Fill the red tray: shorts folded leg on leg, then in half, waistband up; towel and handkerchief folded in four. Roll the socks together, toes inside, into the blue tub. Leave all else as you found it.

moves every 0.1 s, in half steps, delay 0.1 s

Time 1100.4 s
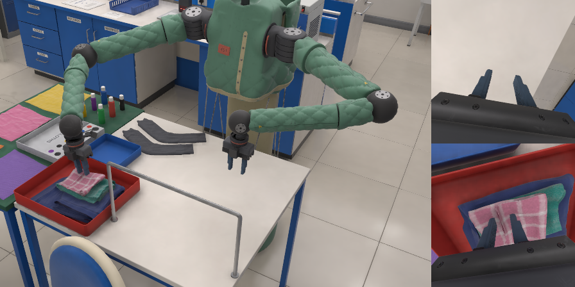C534 R379796626512599493587486452025e360722755 L533770607500600501587500452044e658697615

hold
hold
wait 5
R502498503
hold
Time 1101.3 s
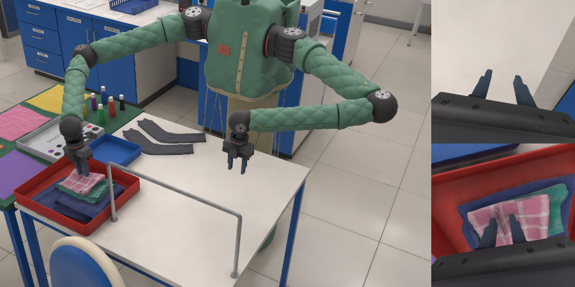C534 R380796626512599493587486452025e360722755 L533770607500600501587500452044e658697615

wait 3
R501498502
R500500500
R498500501500500500494
hold
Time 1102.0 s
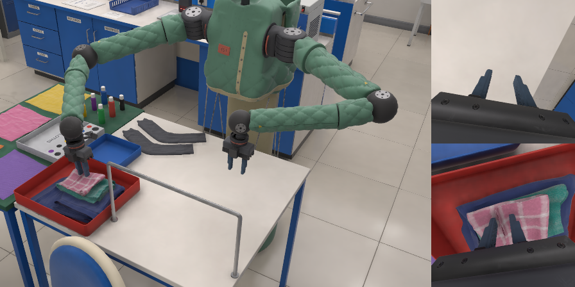C534 R380797626512599493587486452025e360722755 L533770607500600501587500452044e658697615

R498498504500500500489
R498498504
R496496505498500501496
hold
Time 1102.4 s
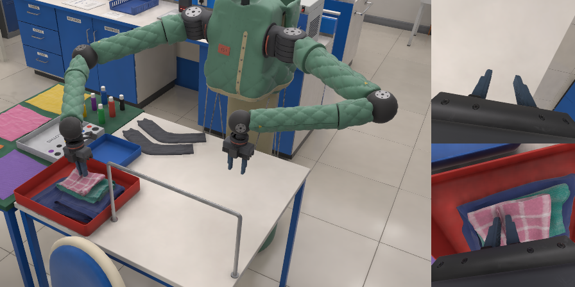C534 R379797626512599494587486452004e360722755 L533770607500600501587500452044e658697615

R498496504500500500500
R500498503
R500498503500500500495
hold
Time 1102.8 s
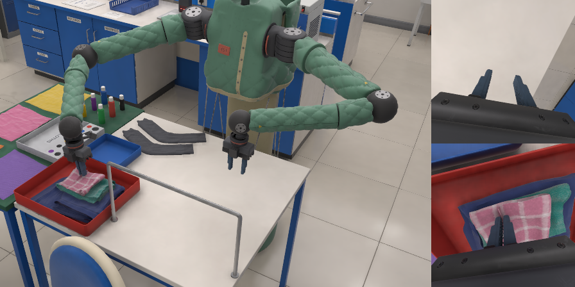C534 R379797626512599493587486453002e360722755 L533770607500600501587500452044e658697615

hold
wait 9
R500496503499500498500
R497494502
R495492504498500497500
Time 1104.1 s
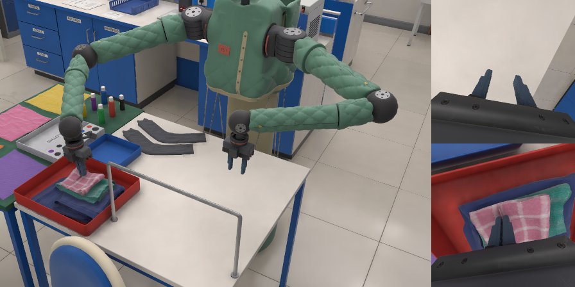C534 R378797627513599493587485453002e360722756 L533770607500600501587500452044e658697615

R496490505496500495500
R495490506497500492500e502500496
R495490506497500492500
R495488504497500492500
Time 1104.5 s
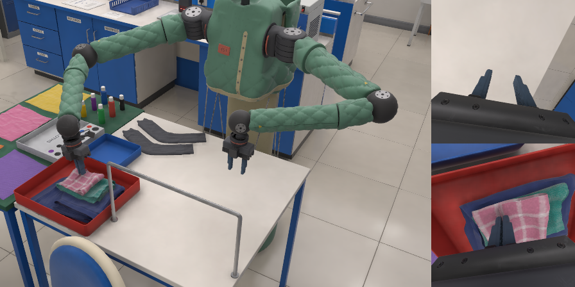C534 R377795627517598491586481453002e359722758 L533770607500600501587500452044e658697615

R498492504495502494500
R497492502496500495500
R498492504498500497500
hold
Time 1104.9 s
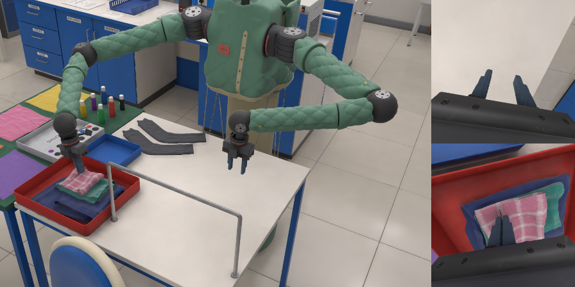C534 R376794628521597489585476453002e359722760 L533770607500600501587500452044e658697615

hold
hold
R498496501499500498500
R497496502499500496500
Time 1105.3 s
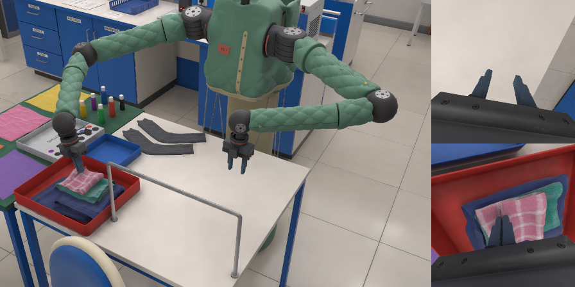C534 R376794628522597488585475453002e359722760 L533770607500600501587500452044e658697615

R495496504498502494500
R495496506497502492500
R492496509494502489500
R490496507493502488500
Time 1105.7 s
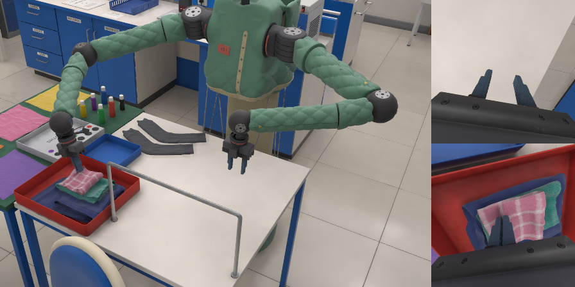C534 R375794629527595486583469453002e358723763 L533770607500600501587500452044e658697615

R492496506493502488500
R492496506493502488500
R490498507493504488500
R492498506495504486500
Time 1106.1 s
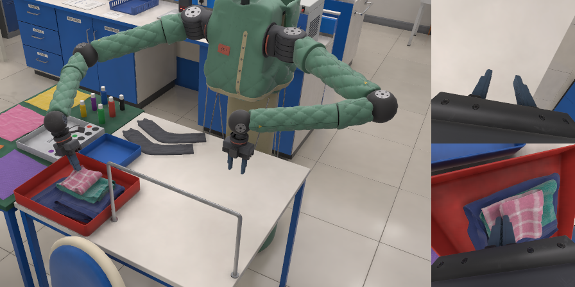C534 R373794629535591480578459453002e358725766 L533770607500600501587500452044e658697615

R492500506495502486500
R492500506493500488500
R493502508494502489500
R495502506496502491500
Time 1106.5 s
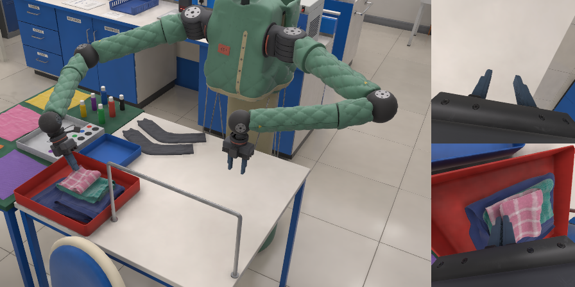C534 R371794631543587476574451454002e358728769 L533770607500600501587500452044e658697615

R498502504495500494500
R500500503496500495500
hold
hold
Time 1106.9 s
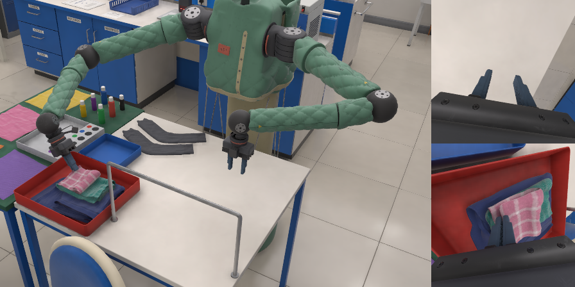C534 R370795631547585474571447455002e358729770 L533770607500600501587500452044e658697615

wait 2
R500498503501500502500
R498498504502500503510
R496498505504500505507
R496494505502500506523
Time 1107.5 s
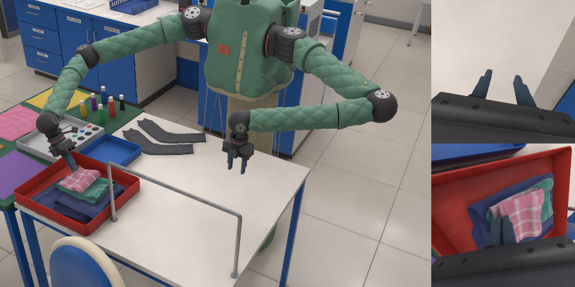C534 R369795631545586476572449454009e358729770 L533770607500600501587500452044e658697615

R494490505
R492486506501498504519
R492484506502498506500
R495484506504496509500
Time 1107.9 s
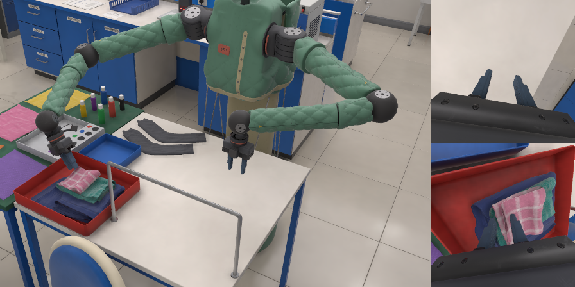C534 R368793632542588477575452454027e358727770 L533770607500600501587500452044e658697615

R493484508506496511500e499482478
R494480505503496510500e499484478
R494482505503498510500
R496484505502498509503
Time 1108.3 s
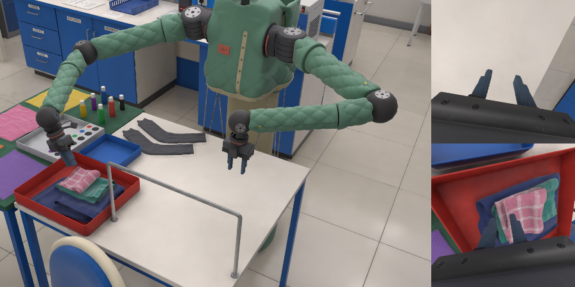C534 R366790633536591481579460455027e357723770 L533770607500600501587500452044e658697615

R498488504502498506500
R500492503502498503500
R501494502
hold
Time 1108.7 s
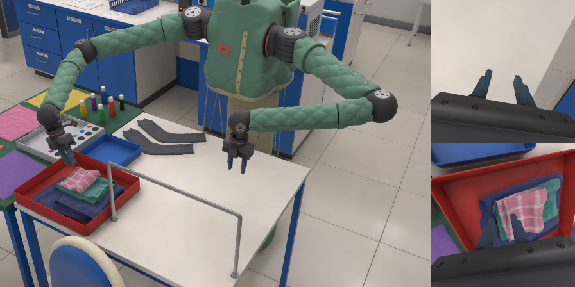C534 R365789634533593482581462455030e356722769 L533770607500600501587500452044e658697615

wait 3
R504494499500496503500
R506492495498490504503
R510490493498482507500
R511488492497478510507
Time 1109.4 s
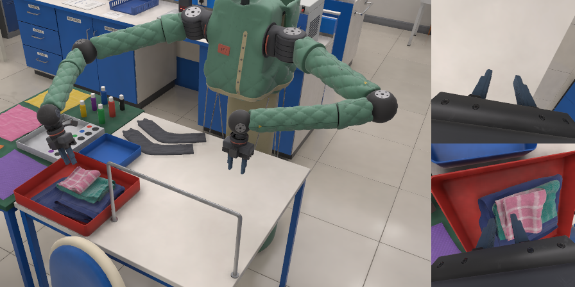C534 R366788633532593483584464459030e357721768 L533770607500600501587500452044e658697615

R516486488496472511500
R519486486496468511503
R518488484497466512500
R516488485495468514503
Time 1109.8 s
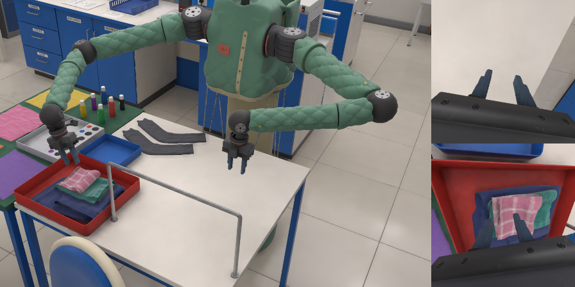C534 R369786630528595487593470480040e358721763 L533770607500600501587500452044e658697615

R518486484495468514500
R518488484497468512503e510494460
R516492485497466512500e510492460
R516492488495466514504
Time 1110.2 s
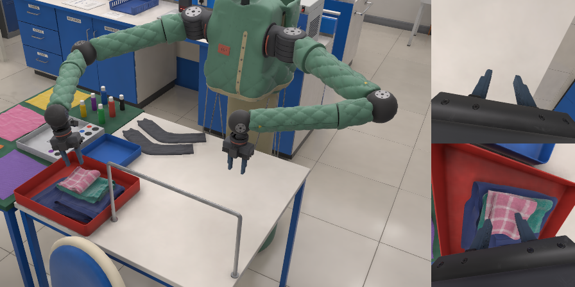C534 R373784626522597490598479504046e358718758 L533770607500600501587500452044e658697615

R518492487494466512500
R519496486496466511500
R516498485498466511500
R515498486500466510505
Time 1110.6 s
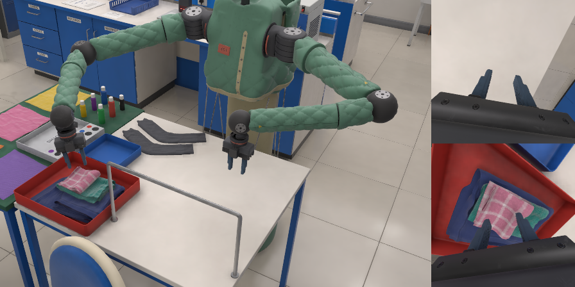C534 R376784623515598492595488529050e360718753 L533770607500600501587500452044e658697615

R516498485500466507500
R516498485500466507503
R516498488502466509500
R516500488502466509500e515494459
